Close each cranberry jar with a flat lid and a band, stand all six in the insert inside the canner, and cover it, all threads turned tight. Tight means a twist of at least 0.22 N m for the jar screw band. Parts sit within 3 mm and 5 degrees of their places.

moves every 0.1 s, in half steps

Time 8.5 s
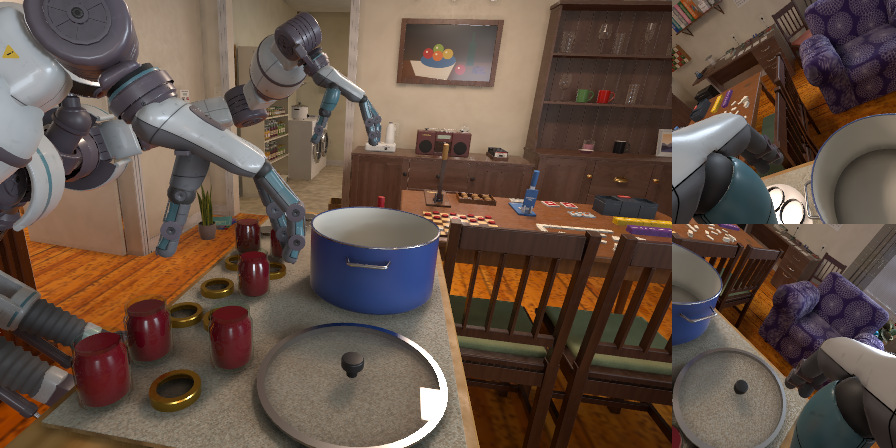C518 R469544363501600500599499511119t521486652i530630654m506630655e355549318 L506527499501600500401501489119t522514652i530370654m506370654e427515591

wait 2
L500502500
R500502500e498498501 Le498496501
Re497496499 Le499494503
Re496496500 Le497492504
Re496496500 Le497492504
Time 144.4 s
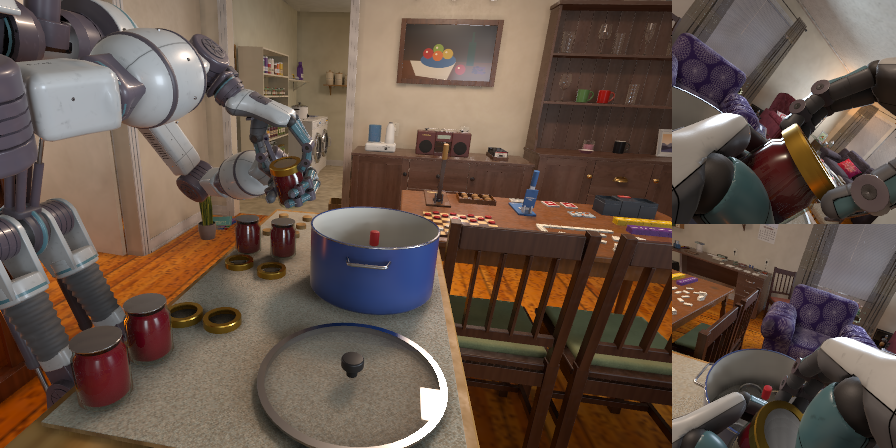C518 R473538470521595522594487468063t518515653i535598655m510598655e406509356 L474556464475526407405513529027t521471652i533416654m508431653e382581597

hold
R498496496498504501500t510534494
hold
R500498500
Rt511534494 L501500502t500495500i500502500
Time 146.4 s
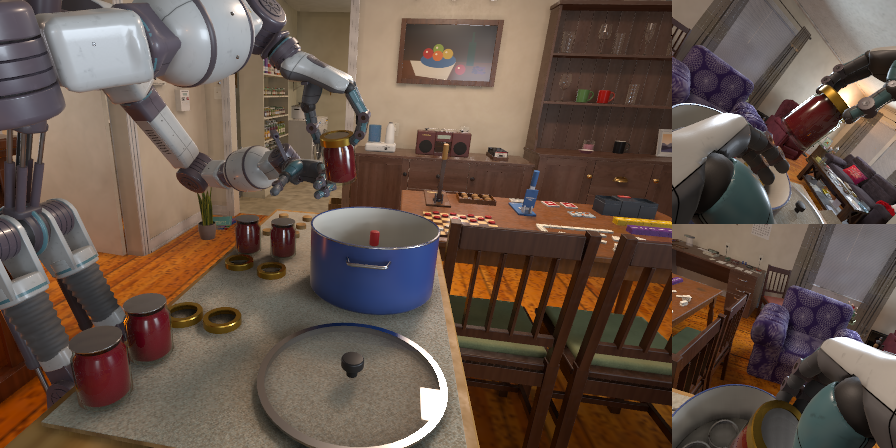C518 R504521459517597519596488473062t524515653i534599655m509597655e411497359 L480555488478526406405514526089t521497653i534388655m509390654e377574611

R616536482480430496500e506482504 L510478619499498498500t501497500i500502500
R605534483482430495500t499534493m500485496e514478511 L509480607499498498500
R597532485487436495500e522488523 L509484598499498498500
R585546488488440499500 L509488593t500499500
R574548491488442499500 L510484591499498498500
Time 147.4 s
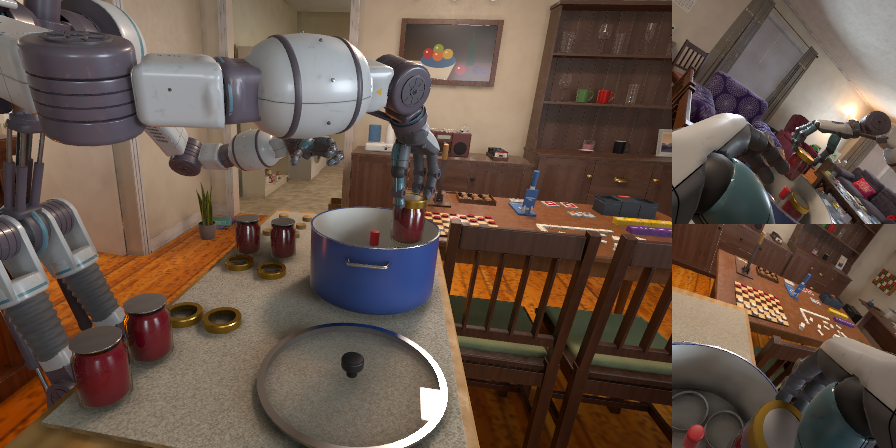C518 R541549453503600504567495575062t521515653i534599655m509598655e426504380 L485547538483526405404517522085t522495653i534389655m509390654e362564628

R500582504493462503500e524530555 L507486585
R499550503496478502500e514516533 L504490554
R497522499 L501498520
hold
L498498496
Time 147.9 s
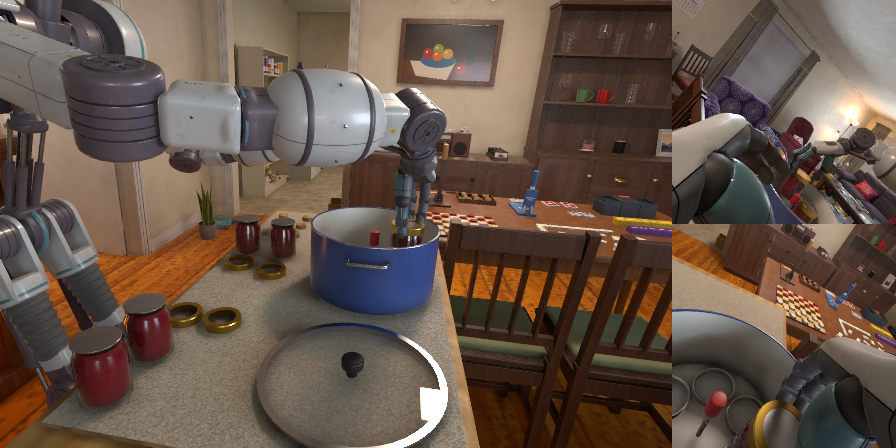C518 R542564453500600501547499588062t521515653i534599655m509598655e429508387 L487545553484526405404517521085t522495653i534389655m509390654e361562630

hold
hold
R502496504
R501496502498500501500 L500502500
R500496500
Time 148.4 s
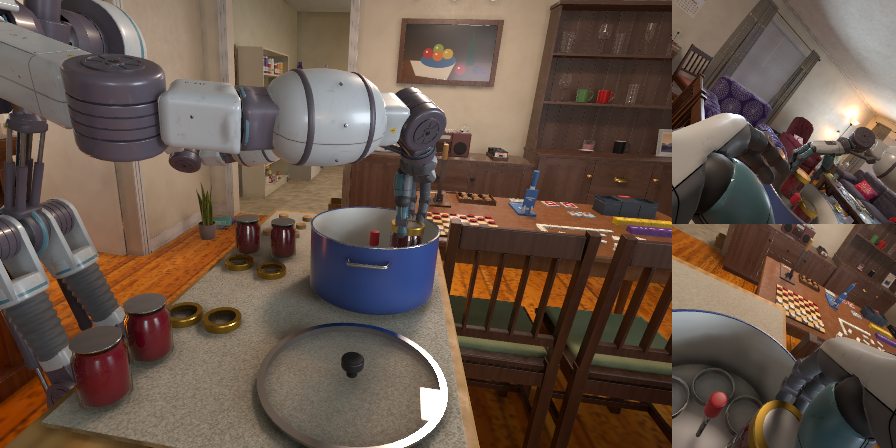C518 R542564454500600501547500588062t521515653i534599655m509598655e429508387 L486545553484526405404517521085t522495653i534389655m509390654e361562630

L500500500
hold
hold
R504530498501500497500
R506562495
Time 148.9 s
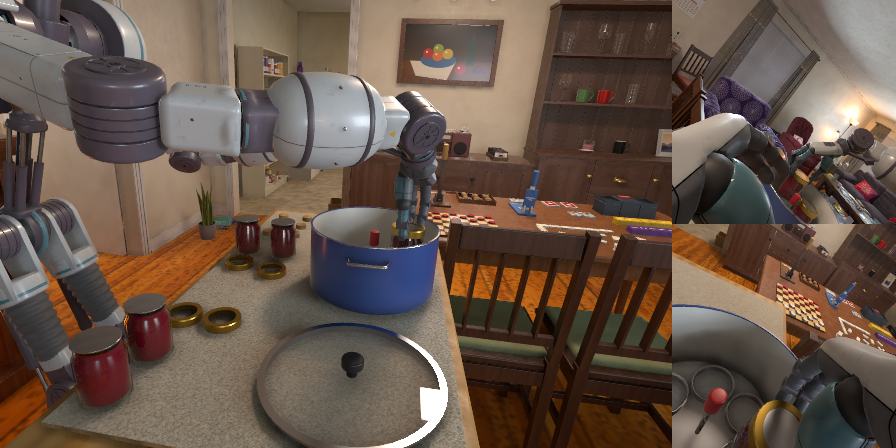C518 R542568453500600501547499588062t521515653i534599655m509598655e429509388 L486545553484526405404517521085t522495653i534389655m509390654e362562630

R505574496502500499500
R504552498
R501530497
R498520501
R498506501
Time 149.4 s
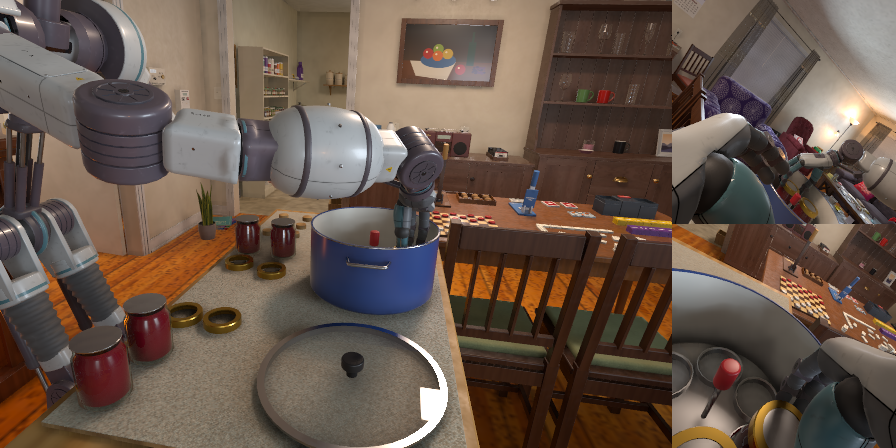C518 R543580453501600501547499588062t521515653i534599655m509598655e428517391 L487545553484526405404517521085t522495653i534389655m509390654e362562630

hold
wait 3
R500500500t502525496i498487498m500487497
R500498500t501509499i499496499m500496499
Rt500499500i500501500m500501500
R500496500
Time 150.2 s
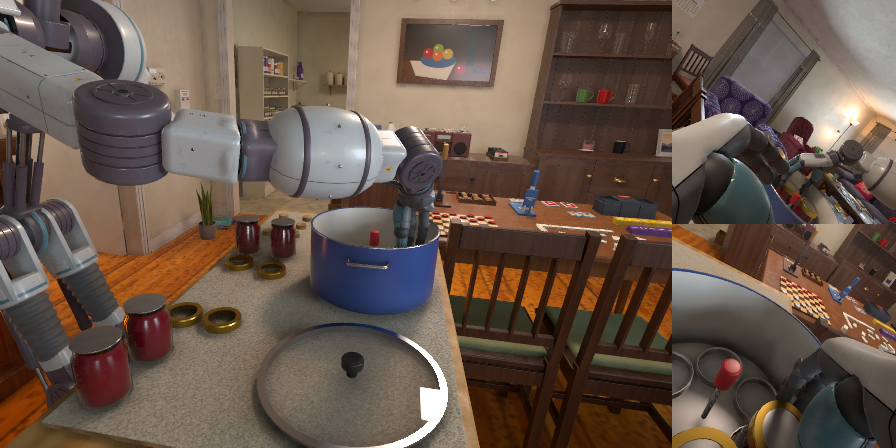C518 R543580453501600501547498588064t521514653i534599655m509598655e428517391 L486545553484526405404517521085t522495653i534389655m509390654e361562630

R500482500i500501500m500501500e503486492
R498466501t500501500i500501500m500501500e502478486
R485444505t500498500i500503500m500503500e493474472
R463436511t500495500i500506500m500507500e483474455
R430438520t500496500i500505500e467478431
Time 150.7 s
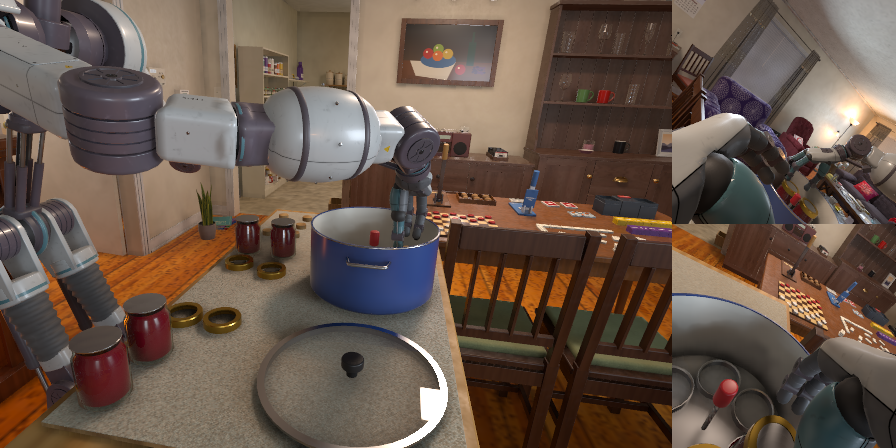C518 R539570454501600501547499588071t521511653i534603655m509602655e427512385 L487545553484525405404517521085t522495653i534389655m509390654e362562630

R397452531t500499500i500502500m500503499e454486418
R379470538e448494419
R373482541e448496428
R372492543501506502500t500501500e448498434
R372494543501514502500e452498441
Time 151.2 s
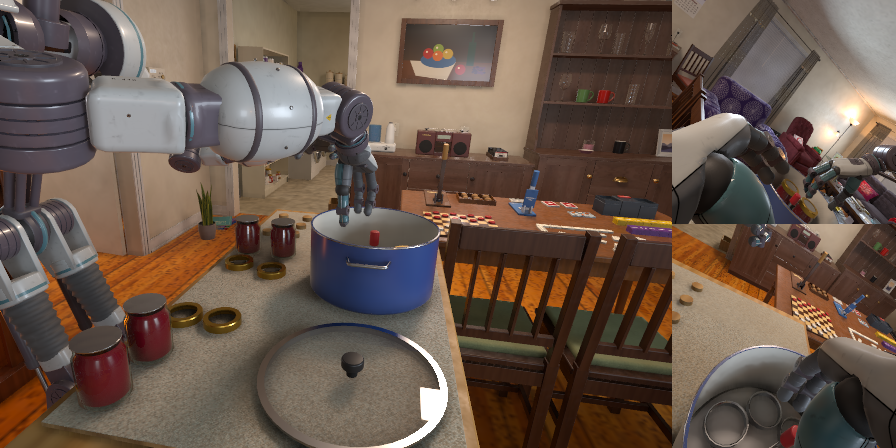C518 R509562464502600500549499587075t521510653i534606655m509605654e414509365 L486545553484525405404517521085t522495653i534389655m509390654e361562630

R372496543501522502500e453498449
R371494542502528504500e458500458
R371494542502530504500e464504466
R374498543501530502500e474514477
R374498543501530502500e481520487
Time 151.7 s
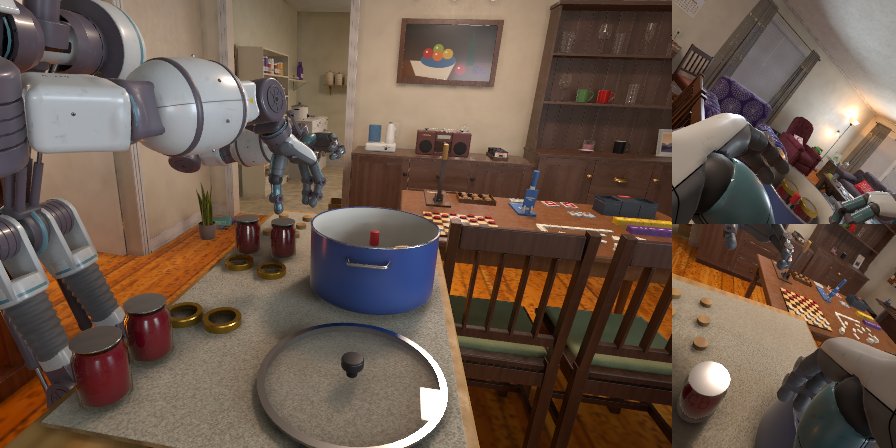C518 R476561475502600501568498573074t521510653i534606655m509605654e403510355 L486545553484525405404517521085t522495653i534389655m509390654e361562630

R374502543499530503500e487528500
R378514541499530503500e494540512
R386536539499530503500e497554521
R414576530499532503500e493574528
R451598519501530502500e485580529
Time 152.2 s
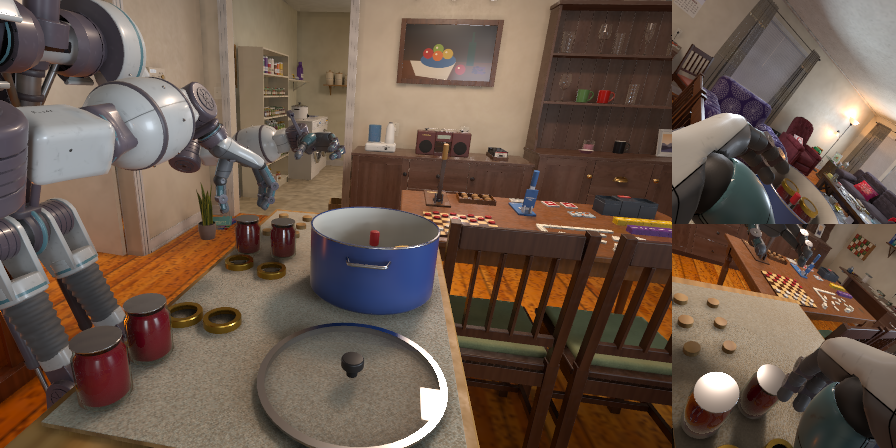C518 R446569485501600501586499551074t521510653i534606655m509605654e401523358 L486545553484525405404517521085t522495653i534389655m509390654e361562630

R477608509499522503500e479574521
R495590503498512501500e480554514
R500550500e487526506
R499520498500502500500
R500502500
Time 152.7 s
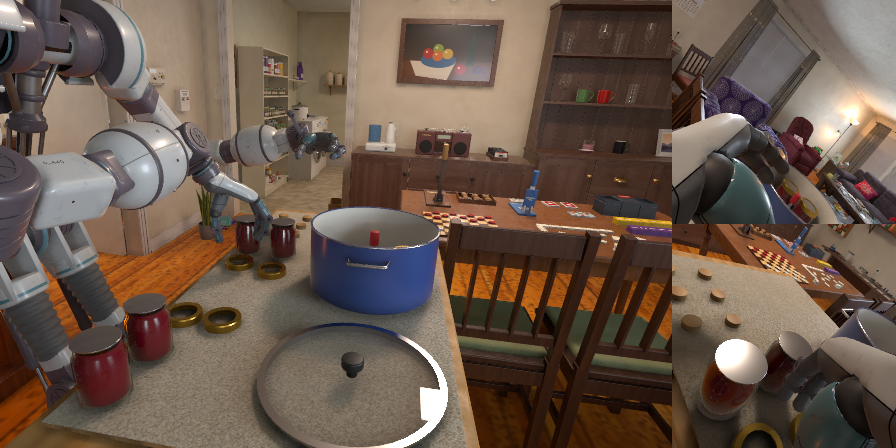C518 R443587486500600500591500541074t521510653i534606655m509605654e397535361 L487545553484526405404517521085t522495653i534389655m509390654e361562630

hold
R500504500t500498500i500501500m500502500
R499524498i500502500
R499548498
R499560498
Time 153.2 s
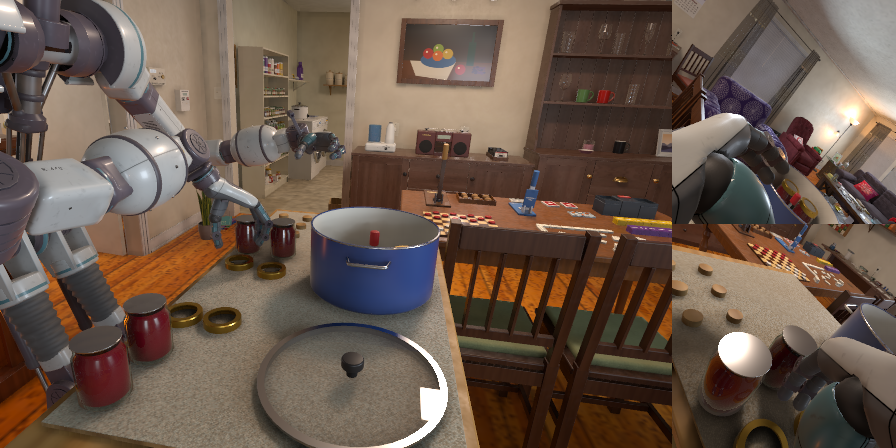C518 R443592486500600500591500541077t521509653i534607655m509607654e395537361 L487545553484526405404517521085t522495653i534389655m509390654e361562630

R499558498e488520503
R500546500
R500534500
R500520500500498500500
R500512500
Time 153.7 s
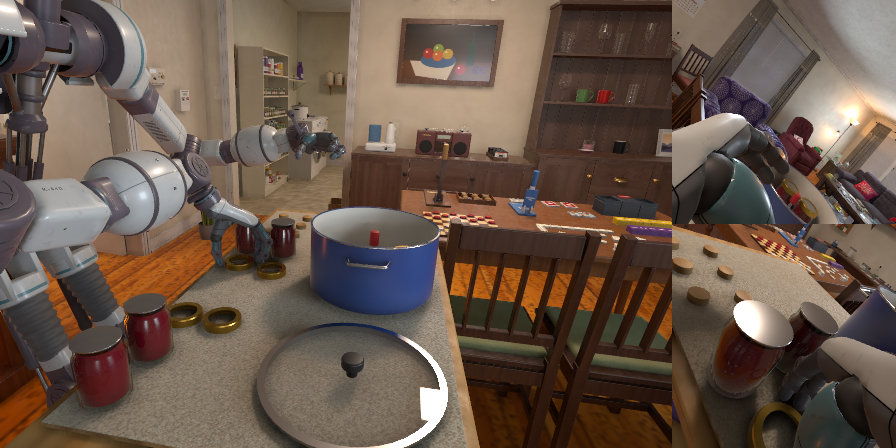C518 R443603486500600500591500541078t521509653i534607655m509607654e392541362 L487545553484526405404517521085t522495653i534389655m509390654e362562630

R500506500
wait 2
Rm501501501
Rt500503500i500499500m501499501
R500502500t500506500i500496499m500495500
R500500500i500496500m500495500
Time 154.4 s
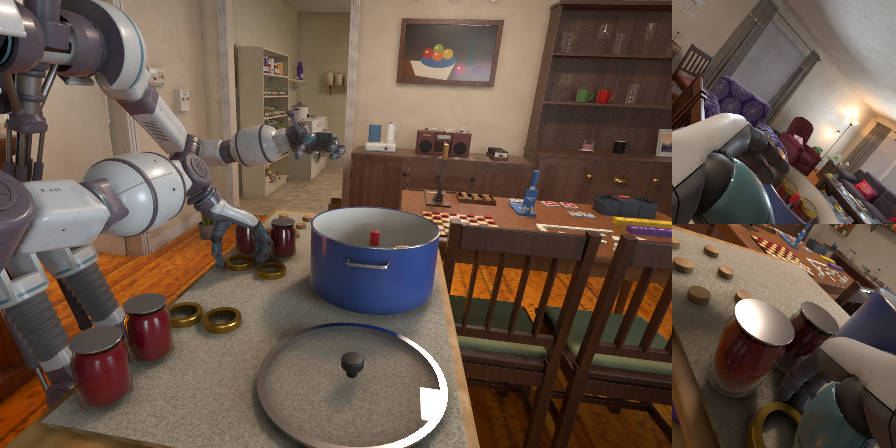C518 R443603486501600500591499541074t521511653i534606655m509606654e392541362 L486545553484526405404517521085t522495653i534389655m509390654e361562630

Rt500505500i500495500
Rt500504500i500494500m500495500
Rt500499500m500495500
Ri500501500
Rt500503500i500499500m500500501
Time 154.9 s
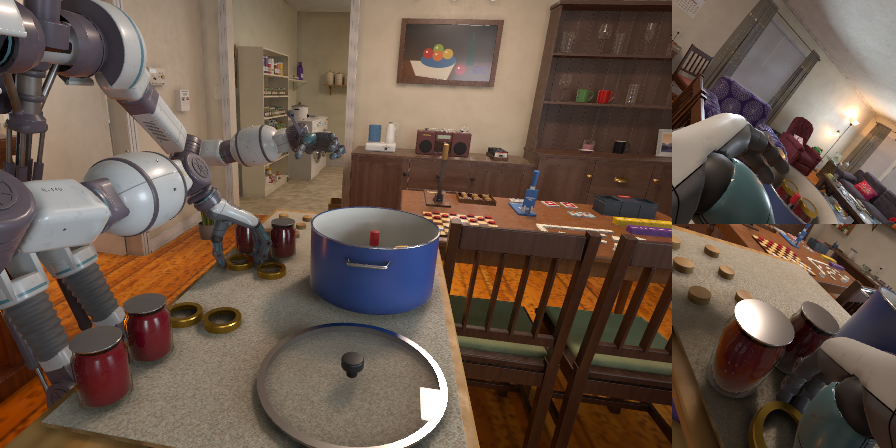C518 R443603486500600500591500541068t521512653i534601654m509601654e392541362 L486545553484526405404517521085t522495653i534389655m509390654e361562630

Rt501509500i500498500m500499500
Rt501510500i500496500
Rm500498500
Ri499496500m500497500
R500496500
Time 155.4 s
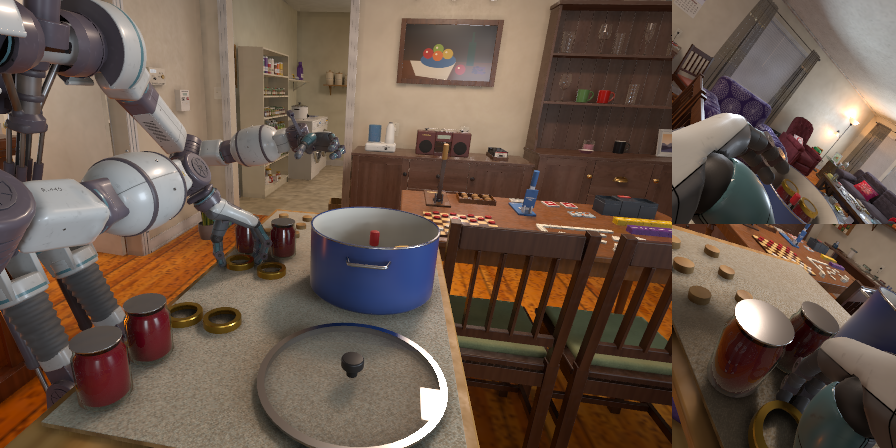C518 R443603486500600500591500541066t521515653i534601655m509601655e392541362 L486545553484526405404517521085t522495653i534389655m509390654e361562630

R500470500
R502436499
R502406499500496500500e526452490
R500396500500484500500e532434483
R500406500498454501500e525414468
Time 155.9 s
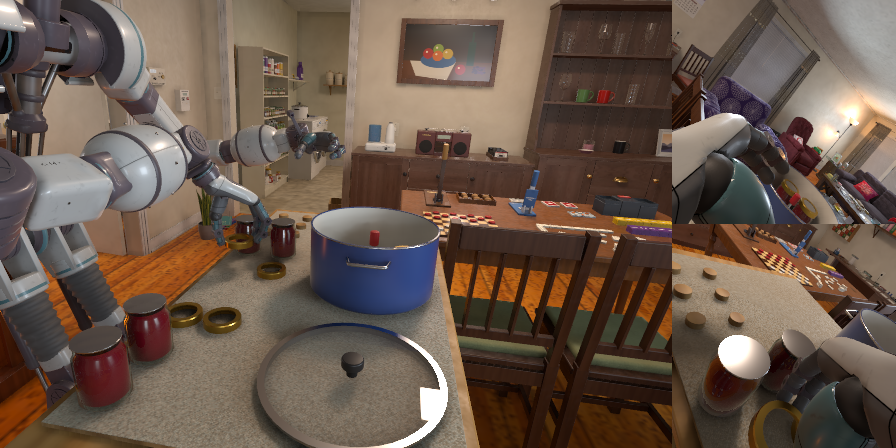C518 R443586486501600500589499546066t521515653i533601655m509601655e397532360 L486545553484525405404517521085t522495653i534389655m509390654e362562630

R498428501499426503500e517404461
R502444499501418502500e514402464
R502454499504420503500
R500456500504424503500
R501456502502426504500
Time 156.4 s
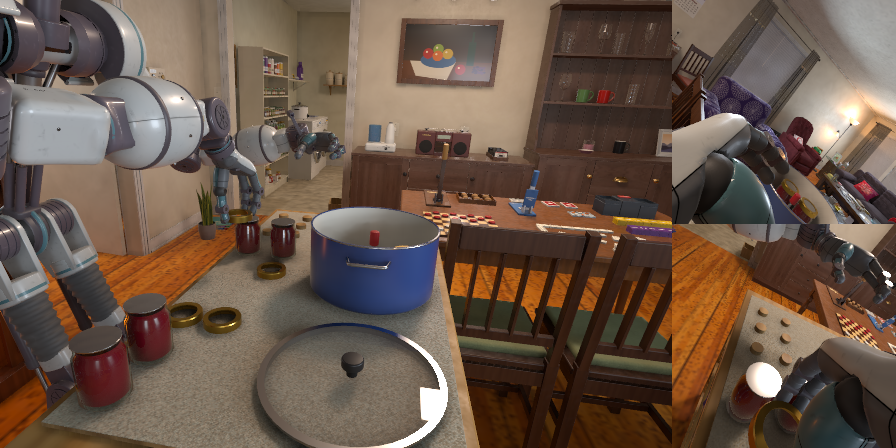C518 R442571486500600499540500592066t521515653i533601655m509601655e401509353 L486545553484526405404517521085t522495653i534389655m509390654e361562630

R501458502501426502500
R503456501501424502500
R503454501502420504500
R501450502502414504500
R501448502499408503500
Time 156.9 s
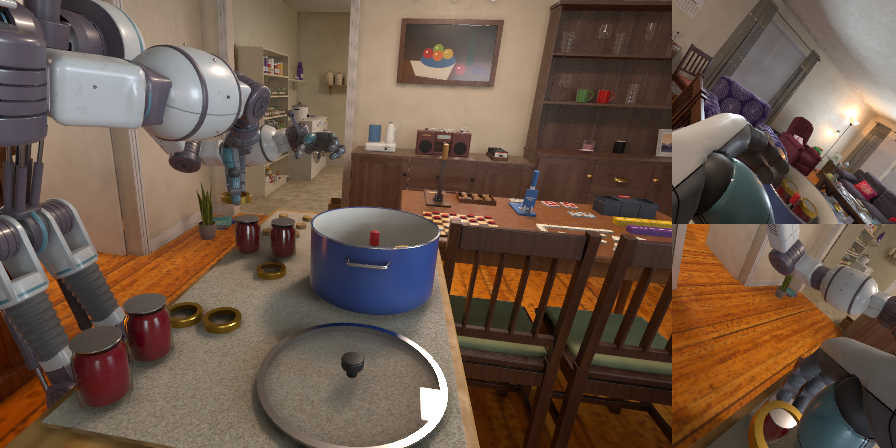C518 R442559486500600500470500595066t521515653i533601655m509601655e411501359 L486545553484526405404517521085t522495653i534389655m509390654e361562630

R499448507499404503500t499507499i500496500m500497499e568484576
R496454520499402503500e576482594
R493470532499400503500e579486611
R490496545498400501500e577496623
R490514549498400501500e569500631
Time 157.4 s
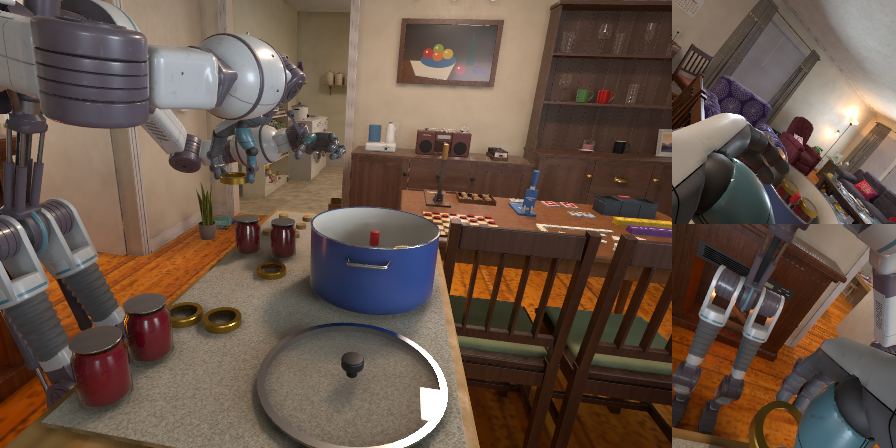C518 R441550491500600501407500537066t520515653i534601655m509602654e429499383 L486545553484526405404517521085t522495653i534389655m509390654e362562630

R488526550498400501500e560502631
R488532548497400499500e555462629
R488536545497400499500e550422627
R490534545497402499500e540402625
R489538543498402501500e530414623
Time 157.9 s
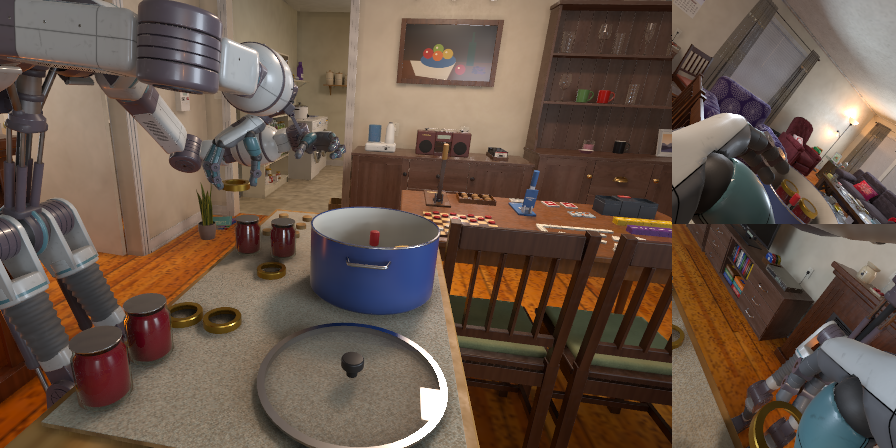C518 R438557502500600500409500457066t520515653i534601655m509602654e442486415 L487544553484526405404517521085t522495653i534389655m509390654e362562630

R489538543500410500500t501507500e520434612
R489538543499428498500e510494586
R490534536499452498500e504542554
R494520520e500538524
R500506504502496499500
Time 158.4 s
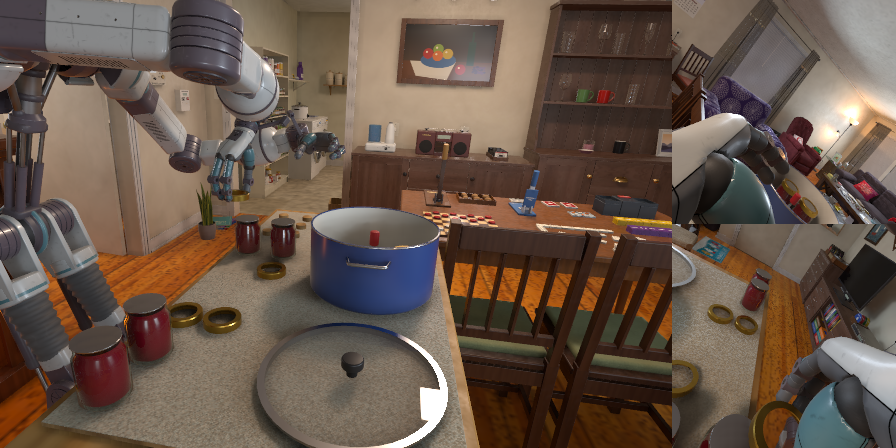C518 R436566513500600499453499412066t521515653i534601655m509602654e445485434 L486545553484526405404517521085t522495653i534389655m509390654e361562630

hold
hold
hold
R517520494
R535540485e500502500
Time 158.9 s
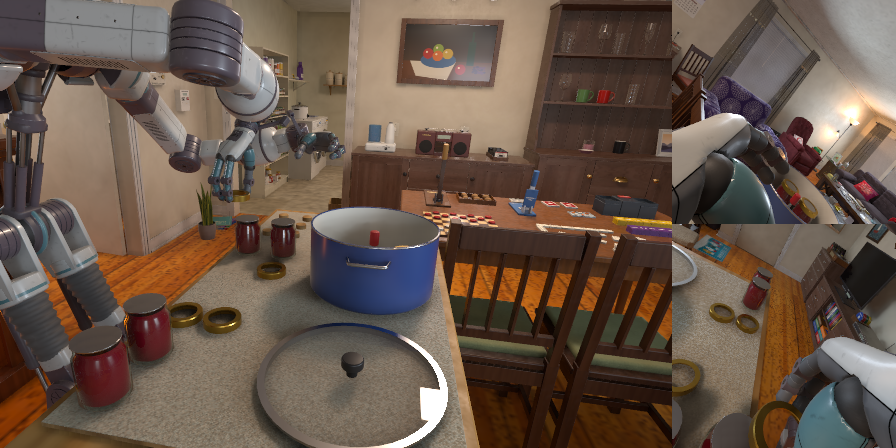C518 R437567512500600500453500412066t521515653i534601655m509602654e445485433 L486545553484526405404517521085t522495653i534389655m509390654e361562630

R539554484e501504502
R530554488
R514548493
R505534497e497536499
R500522500t502507500e497530499
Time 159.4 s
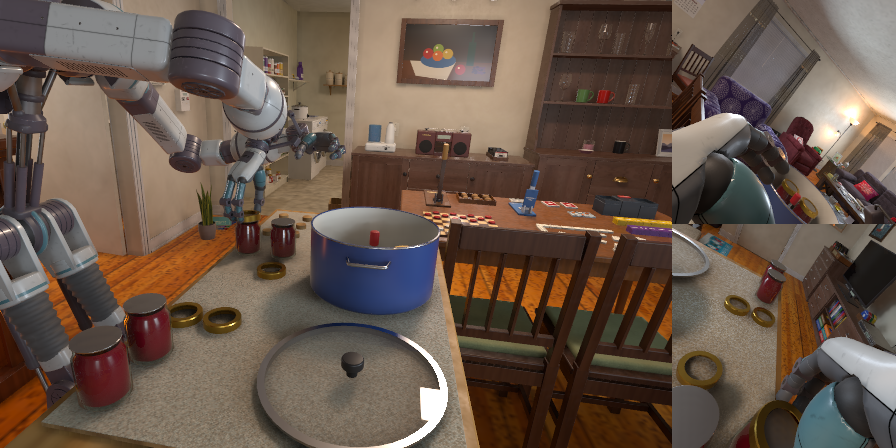C518 R444580510500600500453500412066t521515653i534601655m509601654e444491433 L487545553484526405404517521085t522495653i534389655m509390654e362562630

R498518501e498520501
Re499506503
hold
hold
hold
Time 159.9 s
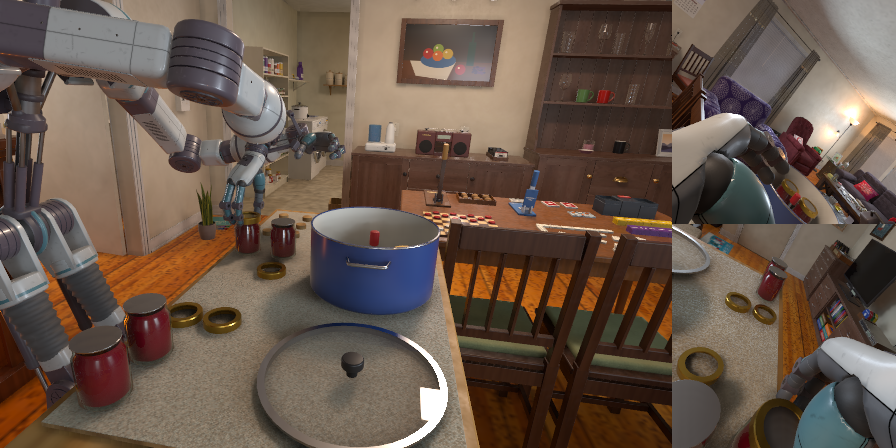C518 R443582510500600500453500412065t521515653i534601655m509601654e444493433 L486545553484526405404517521085t522495653i534389655m509390654e361562630

R502504499500526500500t502510500i499494500m500496500
R500504500500554500500t502520498i499489499m500491499
R502506499500582500500t503531495i498483498m499486497e493532461
R503506501500598500500t502533494m499486497
R501504502500606500500t503533494i498482498m500485497e485534427
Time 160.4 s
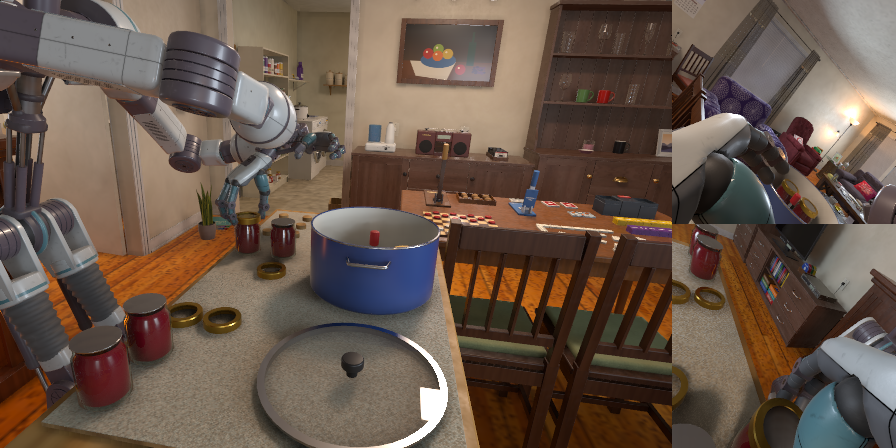C518 R444582510501600499415500447063t522517653i534601655m508600654e443499426 L486545553484526405404517521085t522495653i534389655m509390654e361562630

R500506500501610502500m500485497
R500506500501610502500e474526404
R500506500503610501500t502533493
R500506500502608499500e464514393
R500506500503608501500
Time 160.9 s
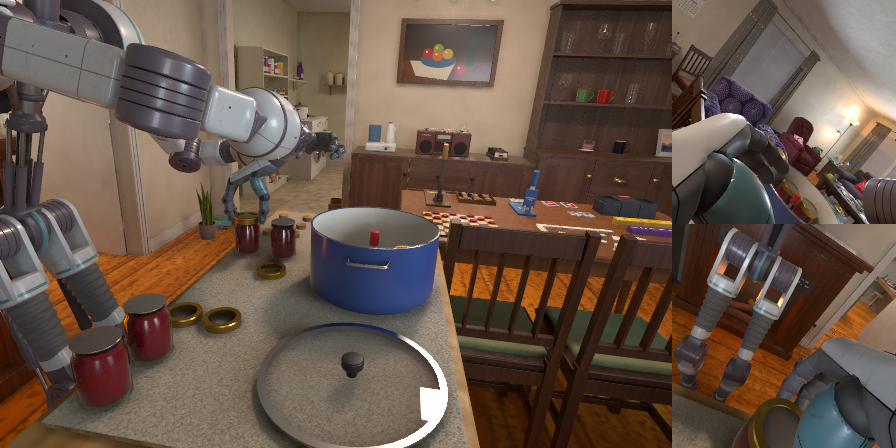C518 R444582510500600498409501542063t522516653i534600655m509599654e436504402 L486545553484526405404517521085t522495653i534389655m509390654e361562630

R500506500503604501500e461498399
R502506499502600499500
R500506500502588499500
R500506500502576499500e476474445
R500508500502568499500
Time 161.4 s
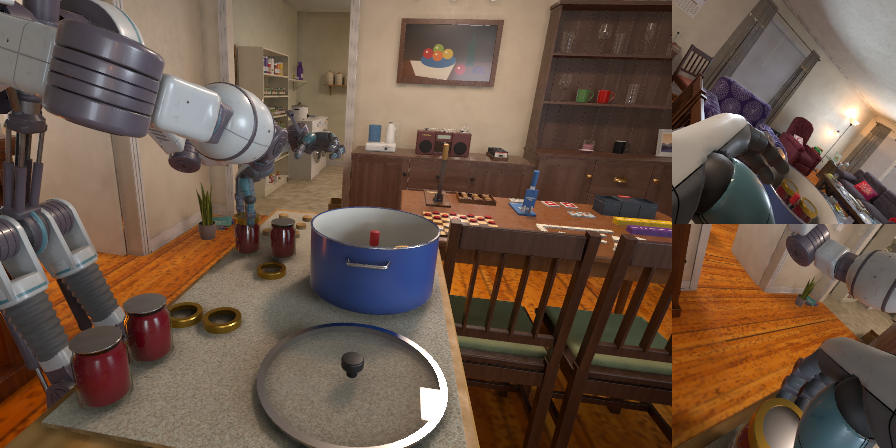C518 R444582510499600499470501595063t522516653i534600655m509599654e428500382 L486545553484526405404517521085t522495653i534389655m509390654e361562630

R500508500502564499500
R500508500502560499500t501533494i499482498e482502471
R500508500500560500500e480524476
R500508500500560500500
R501508502499566498500
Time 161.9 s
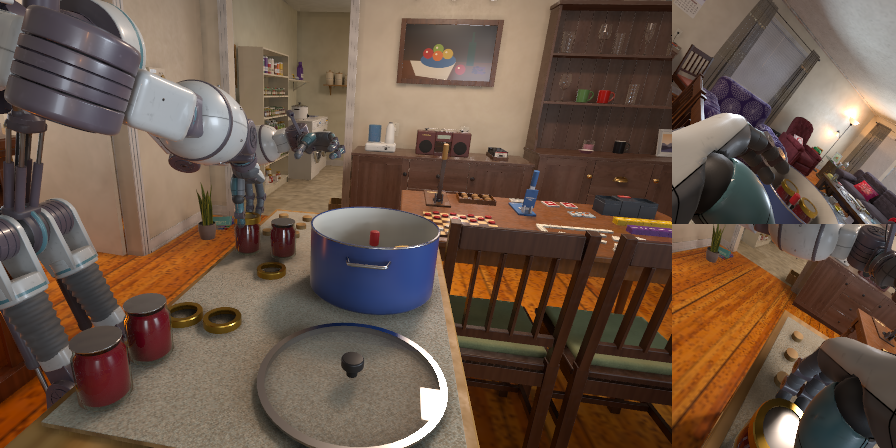C518 R444582509499600500525500597063t521516653i534599655m509599654e423501375 L486545553484526405404517521085t522495653i534389655m509390654e361562630

R501508502499572498500
R501506502499576498500
R501508502499586498500
R503508501499596498500e494594547
R501508502499604498500e506590573
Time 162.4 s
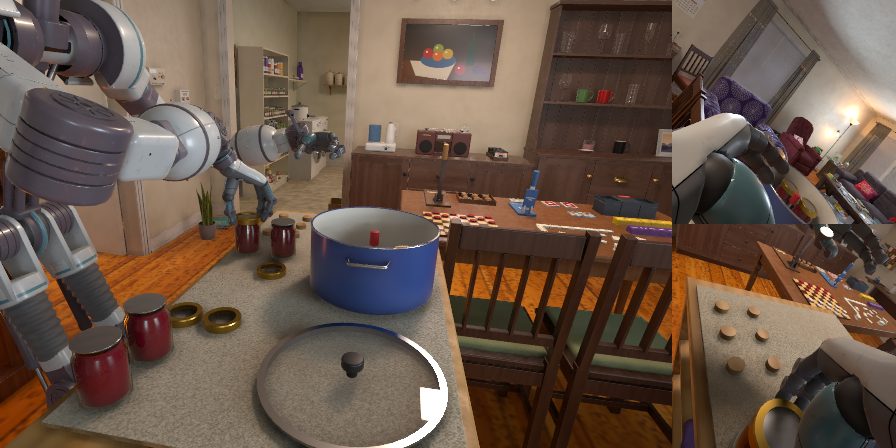C518 R444582509499600501583501555063t520516653i534599655m509599654e418523378 L486545553484526405404517521085t522495653i534389655m509390654e361562630

R501508502496606497500e513586596
R501506502496596497500e512576599
R501506502496578497500
R500506500497548499500
R502506499
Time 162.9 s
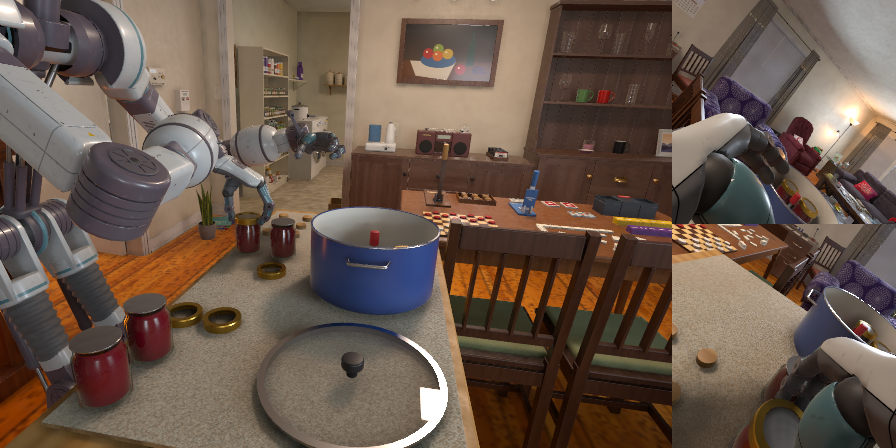C518 R444583510500600502599500484063t520516653i534599655m509599654e420540398 L486545553484526405404517521085t522495653i534389655m509390654e361562630

hold
hold
hold
R502476499e512484501 Lt500502500i500498500m500498500
R501442497499492498500e520468495 L502502495
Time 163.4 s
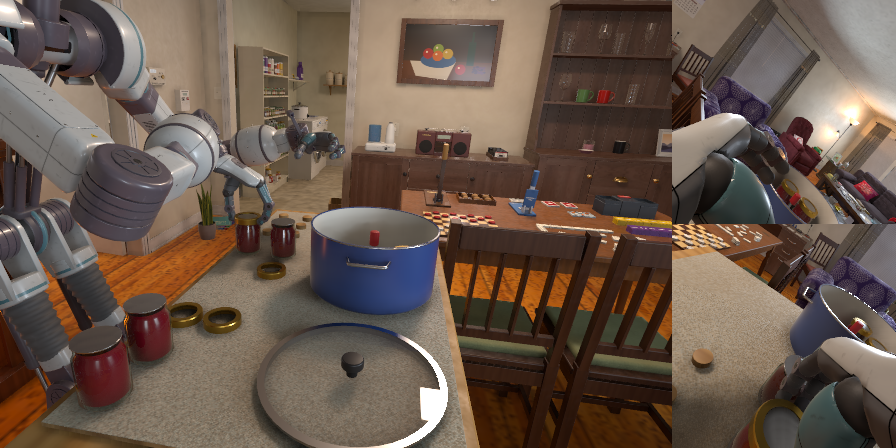C518 R444582510500600501599500483063t520516653i534599655m509599654e421540399 L486545553484526405404517521085t522495653i534389655m509390654e361562630

R501406497504468494500e519438465 L504500463501506502500
R502388495507442492500e508416425 L507502426504516503500
R516384477507424488500t504534493m500486497e488400386 L513500392507528505500
R528400458507418488500e460400360 L517506374509536509500e610514443
R541420438507418486500e433404346 L519504369509540509500e620518422
